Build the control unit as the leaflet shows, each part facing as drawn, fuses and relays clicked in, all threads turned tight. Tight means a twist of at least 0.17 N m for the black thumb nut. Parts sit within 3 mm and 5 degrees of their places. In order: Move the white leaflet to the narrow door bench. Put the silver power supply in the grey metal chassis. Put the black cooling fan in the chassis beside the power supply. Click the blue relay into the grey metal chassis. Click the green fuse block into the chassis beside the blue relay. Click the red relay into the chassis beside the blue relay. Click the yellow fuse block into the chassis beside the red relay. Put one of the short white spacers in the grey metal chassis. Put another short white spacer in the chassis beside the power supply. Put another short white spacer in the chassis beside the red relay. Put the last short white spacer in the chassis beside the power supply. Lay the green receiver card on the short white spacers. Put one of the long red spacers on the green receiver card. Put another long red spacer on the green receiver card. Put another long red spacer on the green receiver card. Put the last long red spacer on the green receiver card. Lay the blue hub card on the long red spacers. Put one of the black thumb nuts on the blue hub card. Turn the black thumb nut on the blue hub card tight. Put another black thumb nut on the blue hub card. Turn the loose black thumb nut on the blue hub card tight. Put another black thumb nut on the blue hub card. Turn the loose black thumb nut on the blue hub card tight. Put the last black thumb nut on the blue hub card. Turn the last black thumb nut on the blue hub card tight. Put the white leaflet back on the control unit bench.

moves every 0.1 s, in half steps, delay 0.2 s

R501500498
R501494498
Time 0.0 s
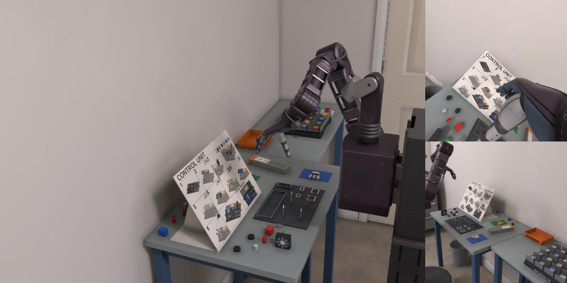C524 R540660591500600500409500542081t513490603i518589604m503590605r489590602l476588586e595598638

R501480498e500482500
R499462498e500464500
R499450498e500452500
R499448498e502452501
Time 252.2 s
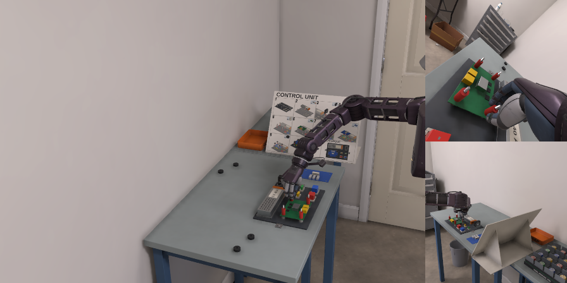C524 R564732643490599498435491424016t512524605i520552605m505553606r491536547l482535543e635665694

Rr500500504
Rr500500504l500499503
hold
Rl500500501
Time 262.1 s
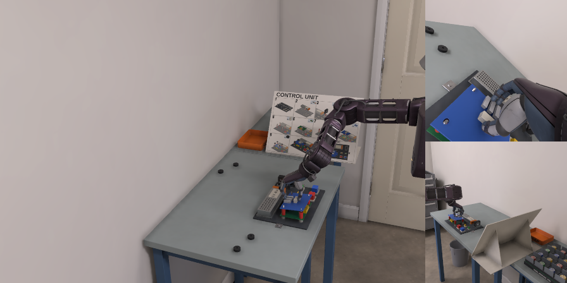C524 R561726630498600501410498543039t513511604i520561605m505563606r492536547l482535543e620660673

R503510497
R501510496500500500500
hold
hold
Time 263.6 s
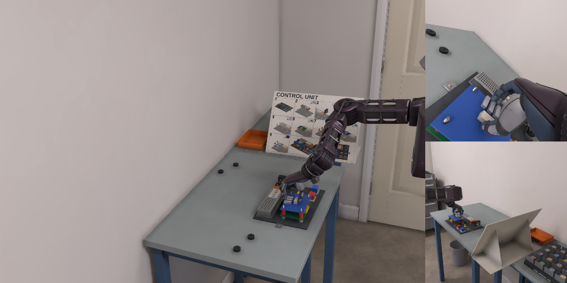C524 R562726629493600502409493541039t513511604i520561606m505564606r492536547l482535542e620661673

R500502500
R498504499498498499500
R499506498
R501510496500498500500e499496498
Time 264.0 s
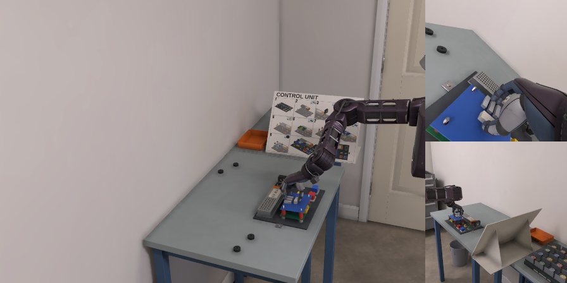C524 R562726630494600503410493542039t513511604i520561606m505564606r492536547l482535542e620661673

Re497496495
hold
hold
R498500499500500500500
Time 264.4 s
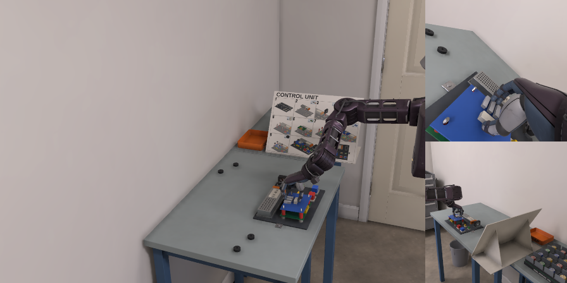C524 R562727630493600503409492542039t513511605i520561606m505564606r492536547l482535542e620660673

hold
hold
hold
hold
R501500498500500500500
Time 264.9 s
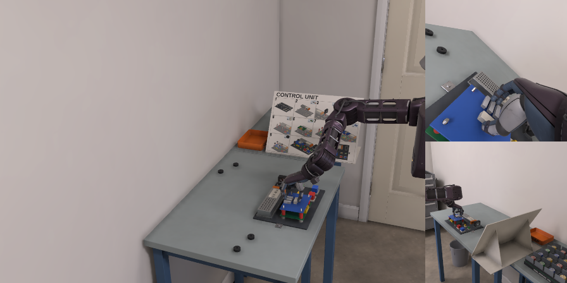C524 R561727630492600503410492542039t513511605i520561606m505563606r492536547l482535542e620660673

hold
hold
hold
Rt500514498i499493498m500491497
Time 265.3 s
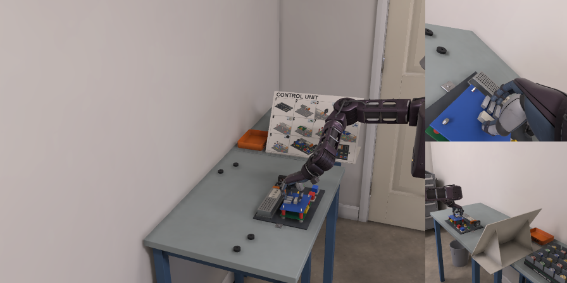C524 R561727630492600503410492542039t513511605i520561606m505563606r492536547l482535542e620660673

R501504498501498498500t500505500i500498500m500497500
R503508497499498498500t500499500i500501500m500501500
R503510497499498498500t500497500i500504500m500504500
Rt500495500i500506500m500506500
Rt500491500i500516500m500513500r500499503l501498502
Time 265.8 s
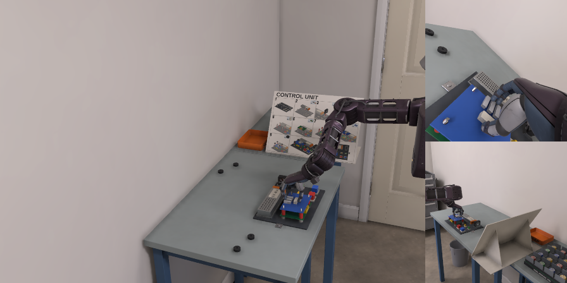C524 R562727630493600502409493542041t513509605i520562606m505564605r492536547l482535542e620660673

Ri499517499m500514500l500499504
Ri499518499m500507500r500499506l500499503
Rt499500500i500504499m500501500r500499503l500500505
Ri500497500m500498500
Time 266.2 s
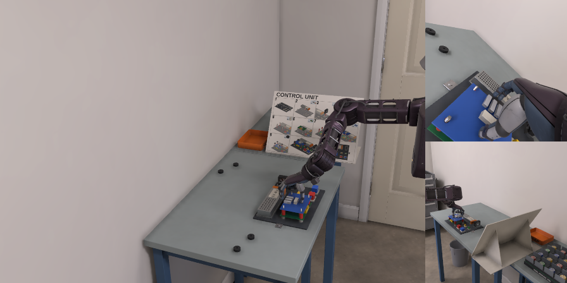C524 R562727629493600502409493541063t513502605i520577605m505577605r492535549l482533545e620661673

Ri501495501m500498500r500500502
Rt500501500
R500498500
R501480502t500502500i500499500r500500502l501500501
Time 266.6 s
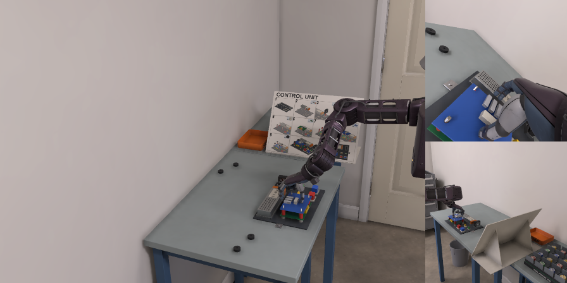C524 R562727629494600502409494541062t513502605i520576605m505576605r492534553l482533549e620661673

R505458512501502502500e505456514
R519446545
R532448581501500498500
R541460609498500493500
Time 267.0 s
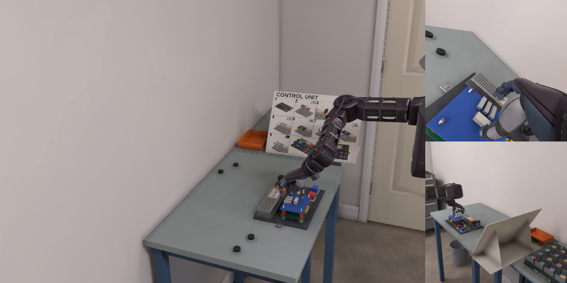C524 R562722631493600502409493542059t513503605i520575605m505575605r492534555l482533550e620658674

R542470619496500491500e572466592
R543484617498500493500e577472583
R541494609500500494500
R530508581499500496500
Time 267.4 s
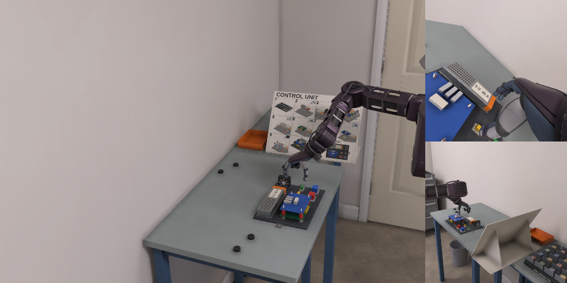C524 R570715653497600501409497542059t513504605i520575605m505575605r492534555l483533550e631649690

R518520547499500496500
R507518519
hold
hold
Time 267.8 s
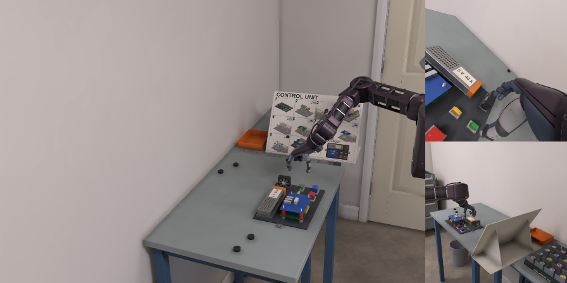C524 R575717667500600500409500542059t513504605i520575605m505575605r492534555l483533550e642649701

hold
Rt500499500i500501500m500499500
R501500498t500497500i498504500m499489497
Rt500492500i496509500m499471484
Rt500488499i494512499m500466469
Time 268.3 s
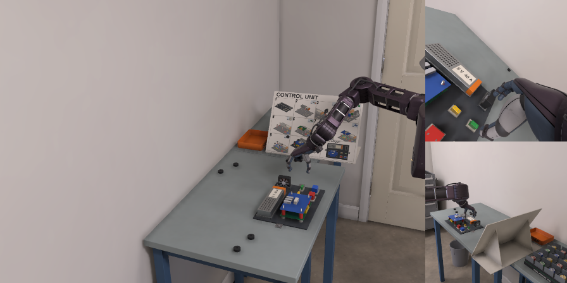C524 R575718668500600500409500542059t513503605i520576605m505575605r492534555l483533550e643649702

Rt500489498i495509498m501475466
Rm501489477
hold
Rt500499500i499501500m500499495
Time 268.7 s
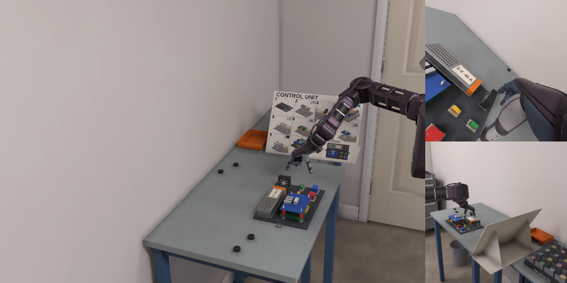C524 R575718668500600500409500542059t513491604i514588604m505538571r492534555l483533550e643649702

Rm500500496
B502500502
B510501507
B523502515
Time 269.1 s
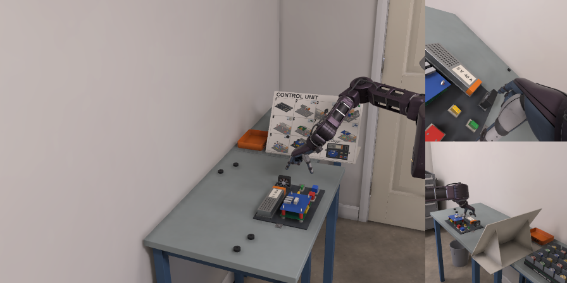C524 R575718668500600500409500542061t513489603i513590604m505536563r492534555l483533550e643649702

B536503523
B546504529
B553506534
B558507538
